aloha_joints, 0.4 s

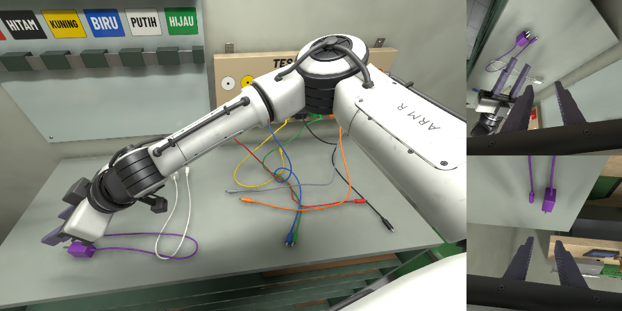R joints 99 7 -112 98 52 -21 54, 454 215 127, 27 76 -59, -94 35 2, 40. L joints 75 84 -55 105 -62 74 144, 468 318 261, 38 -57 -73, 85 53 2, 40. Torso joints 377. Base. Head -22 43. Camera 147 -31 501, 68 -27 -68, -38 -93 0
[1.304, 1.465, -0.965, 1.830, -1.079, 1.283, 2.506, 0.32, 1.721, 0.121, -1.958, 1.717, 0.901, -0.371, 0.951, 0.31, 0.377, 0.000, 0.000, 0.000, -0.385, 0.752]

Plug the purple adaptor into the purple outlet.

[1.304, 1.466, -0.965, 1.829, -1.078, 1.283, 2.505, 0.32, 1.656, 0.056, -1.996, 1.633, 0.875, -0.392, 0.947, 0.31, 0.377, 0.000, 0.000, 0.000, -0.384, 0.752]
